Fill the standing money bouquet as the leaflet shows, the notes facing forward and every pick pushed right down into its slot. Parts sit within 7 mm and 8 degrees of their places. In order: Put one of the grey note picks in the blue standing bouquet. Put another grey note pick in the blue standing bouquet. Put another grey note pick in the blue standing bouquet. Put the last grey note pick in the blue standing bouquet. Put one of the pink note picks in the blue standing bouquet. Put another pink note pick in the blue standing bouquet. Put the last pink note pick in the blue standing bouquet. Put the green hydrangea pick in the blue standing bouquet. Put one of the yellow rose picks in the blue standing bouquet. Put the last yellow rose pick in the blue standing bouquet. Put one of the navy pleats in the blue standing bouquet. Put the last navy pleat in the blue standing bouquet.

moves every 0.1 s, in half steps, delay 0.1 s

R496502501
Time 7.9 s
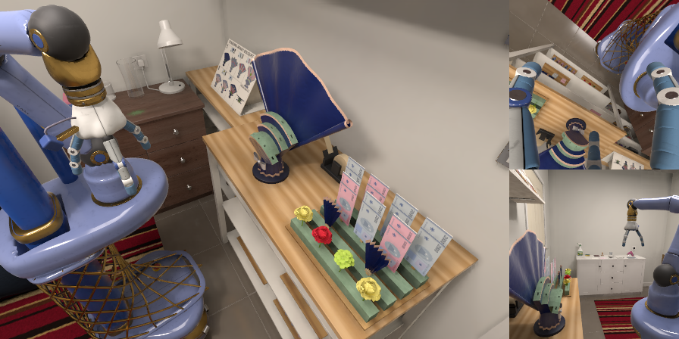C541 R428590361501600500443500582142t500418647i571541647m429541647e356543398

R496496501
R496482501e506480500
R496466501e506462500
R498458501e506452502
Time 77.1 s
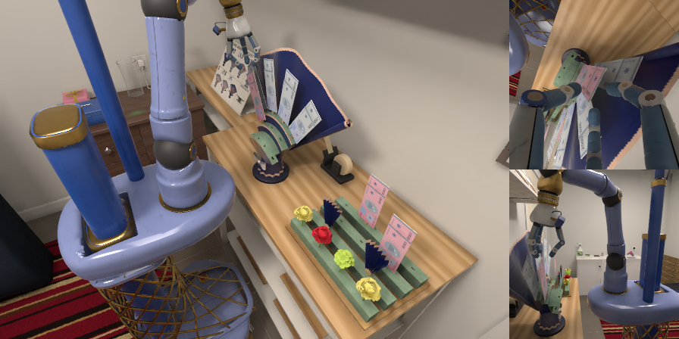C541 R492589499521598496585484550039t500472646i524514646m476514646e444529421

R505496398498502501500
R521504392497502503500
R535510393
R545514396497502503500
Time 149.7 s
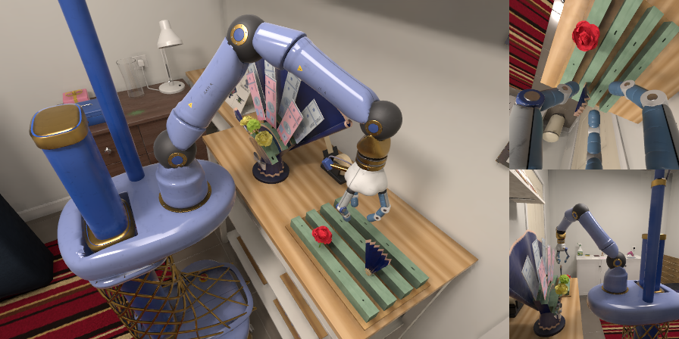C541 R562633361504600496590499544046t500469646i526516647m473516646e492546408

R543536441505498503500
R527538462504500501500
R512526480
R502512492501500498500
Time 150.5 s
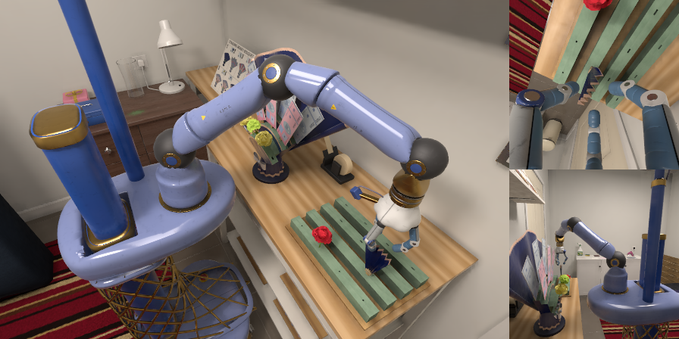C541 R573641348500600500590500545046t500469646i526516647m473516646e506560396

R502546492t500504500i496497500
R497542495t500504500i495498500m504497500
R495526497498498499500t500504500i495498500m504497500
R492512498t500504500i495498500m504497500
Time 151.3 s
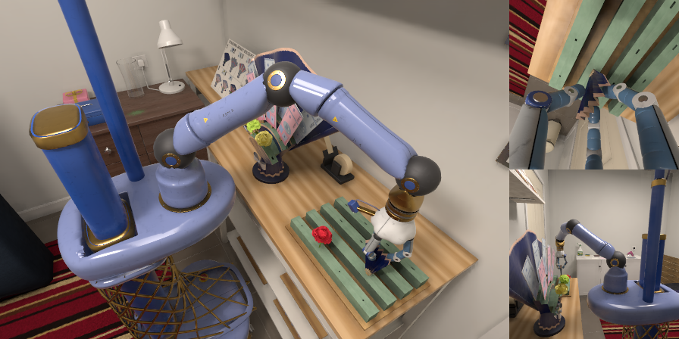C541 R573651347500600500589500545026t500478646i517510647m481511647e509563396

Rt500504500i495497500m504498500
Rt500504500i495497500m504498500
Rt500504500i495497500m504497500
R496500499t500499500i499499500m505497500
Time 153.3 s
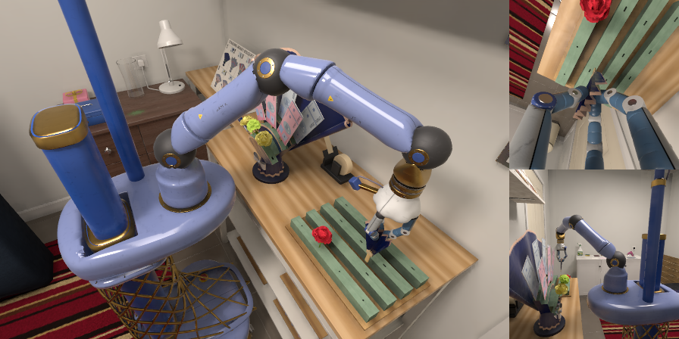C541 R570635350499600504589499545005t500483646i506505645m494505646e503556396

R437486580533494509500
R432486581533494509500
R432488581535494509500
R430490583535494509500i490490493m510489492
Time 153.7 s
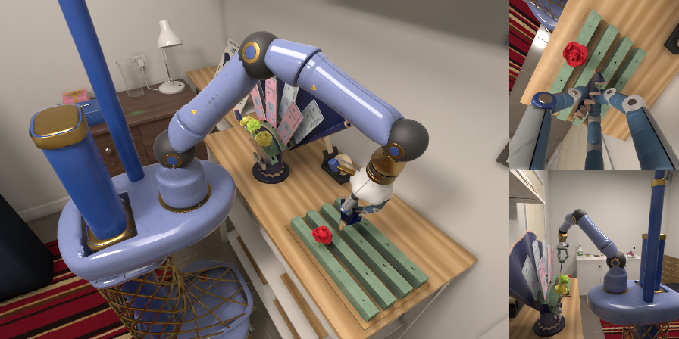C541 R559631366495597524587493548005t500482646i506504645m494504645e495548399

R431490581535492509500
R429490580535492509500
R429490578535494509500e496496514
R429492578535494509500
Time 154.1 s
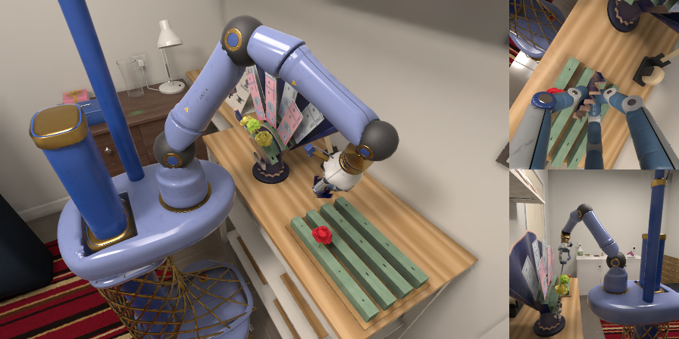C541 R543629386487587548586485550005t500482646i506504645m494504645e487541400

R431492581535494509500t500515493i491490493m509489492
R431492579532492511500
R436496574530492510500
R449504565523496506500t500514494i487492491m514492491
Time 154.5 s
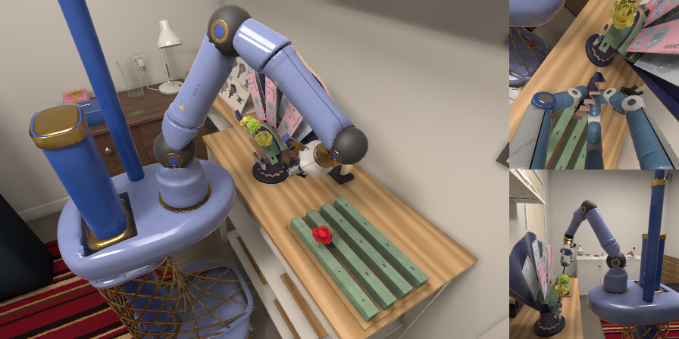C541 R530627402481574565585480549005t500482646i506504645m494504645e480537401

R464510550515498504500
R478510529
hold
hold
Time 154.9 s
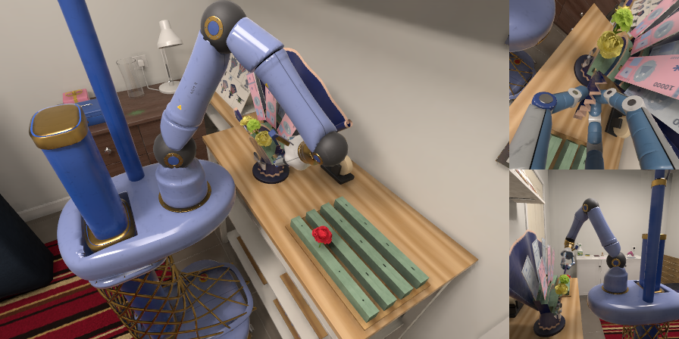C541 R521627415476563574584476548005t500483647i506504645m494505645e478536402

hold
hold
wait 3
R503504488500498500500
R509506484
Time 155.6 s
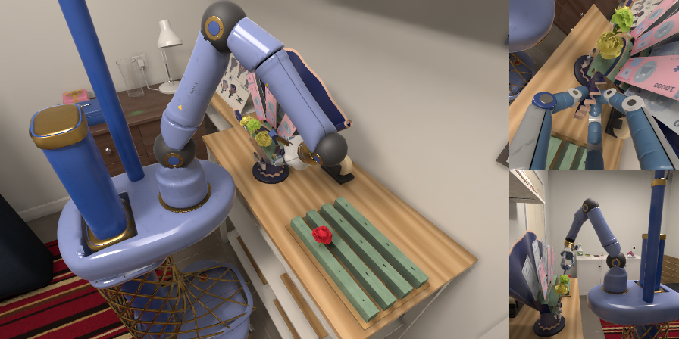C541 R521627415475563574584476548005t500483647i506504645m494505645e478536402

R505508491500498500500
R498508501
R494510509
R494512513
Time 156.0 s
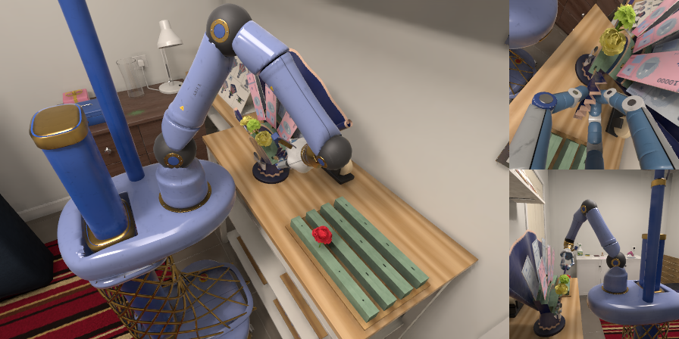C541 R522628414474563573584476550005t500483647i506504645m494505645e480537401

R493516517
R492520521
R492522523
R489522524
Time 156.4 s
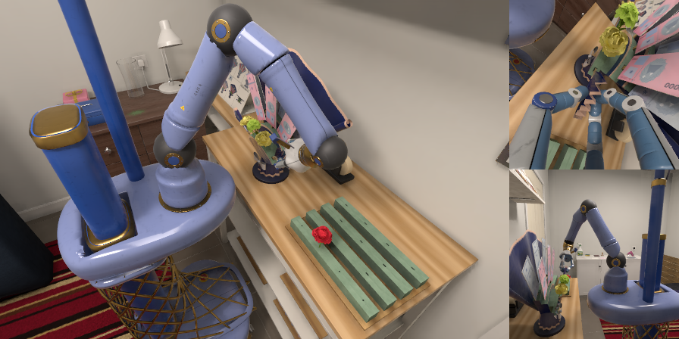C541 R521632418474563573584476550005t500483647i506504645m494505645e481537403

R490520522500500500500
R492518521
R495512511
hold
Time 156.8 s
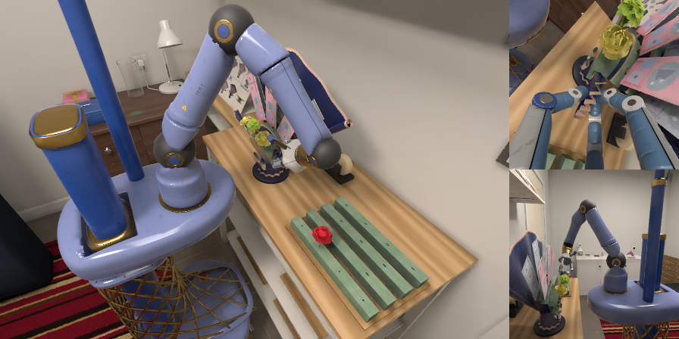C541 R520635422474563573584477550005t500483647i506504645m494505645e482538404

R496502499
hold
Rt500510495i490494493m510493493
Rt500503499i497498498m504498498
R497500497t500499500i501500500m499500500
Rt500499500i501501500m499501500
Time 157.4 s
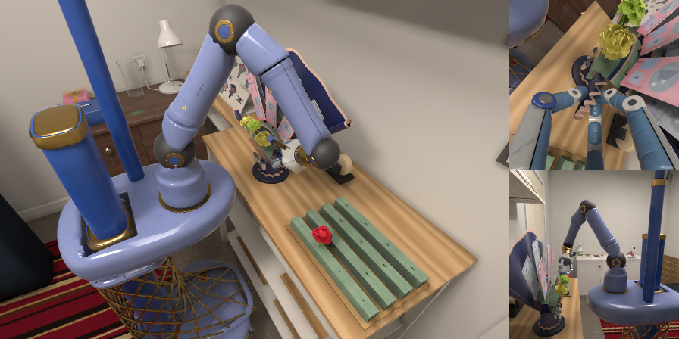C541 R520636423474563573584477550006t500482647i506505645m494505645e482538404

R497500495t500499500i501501500m498501500
R499498496t500498500i502501500m498501500
R500498494t500495499i506503500m494503500
R498498493t500489499i513507500m486507500
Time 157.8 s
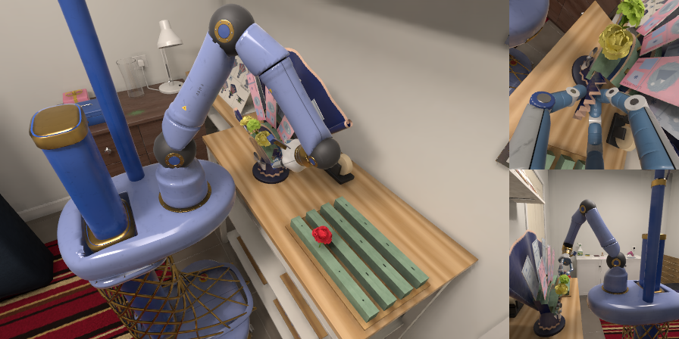C541 R520636423474563573584477550011t500479647i508506645m492506646e481538404

R498498491t500485500i518509501m482509501
R499492487t500483500i520510501m480511501
R501486480t500483500i519510501m481510501e524516511
R504478470t500490500
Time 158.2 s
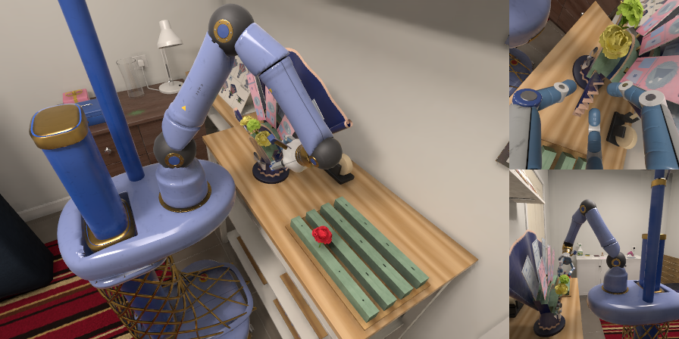C541 R520634421474563573584477550051t500462647i527516646m473516647e481538404

R503472459t500497500
R489464441
R473458424t500502500
R466458420
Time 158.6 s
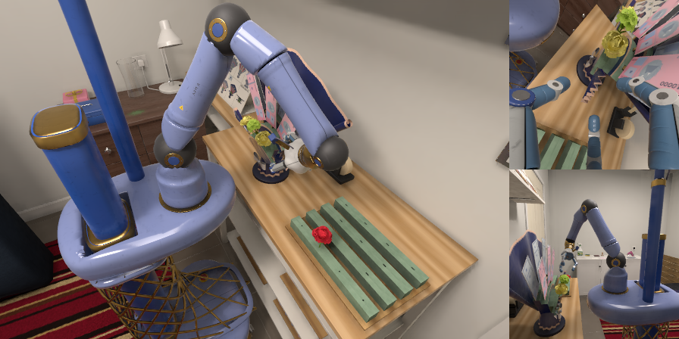C541 R520627411474563573584476550069t500456647i536521646m464521647e480537402

R468462427
R474470441
R482478458
R489490478
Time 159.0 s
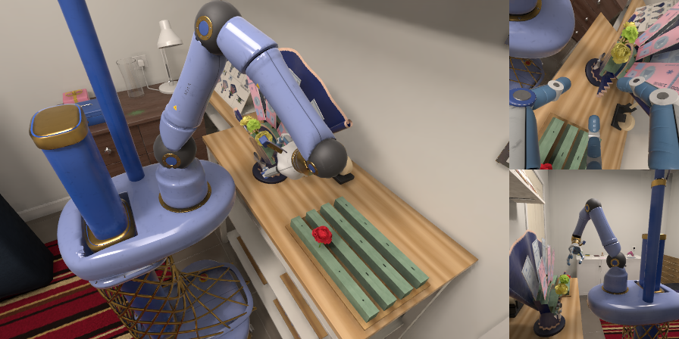C541 R515620399475563573584476549069t500457647i537521646m463521647e476535397

R494498492
R497502497
hold
hold
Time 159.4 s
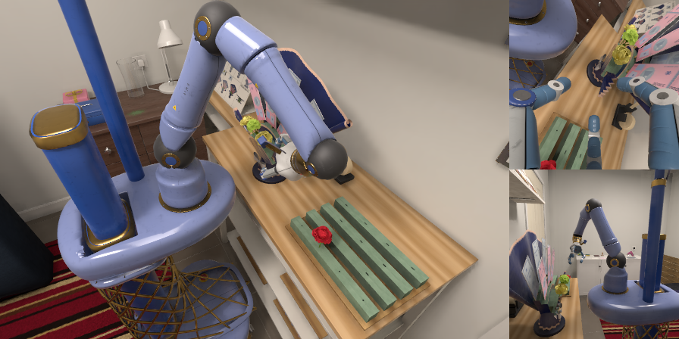C541 R514619396474563573584476550069t500457647i537521646m463521647e475535396

hold
hold
hold
hold
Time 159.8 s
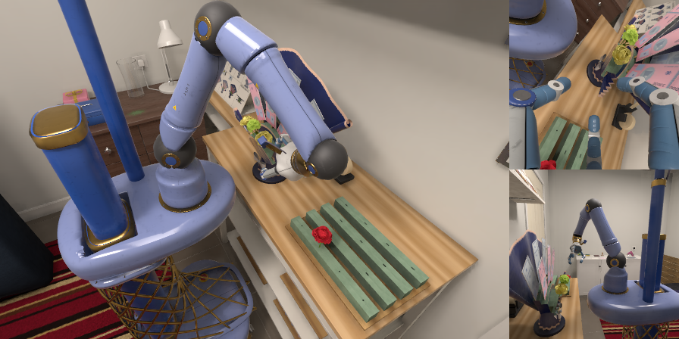C541 R514619396474563573583476550069t500457647i537521646m463521647e476535396

done
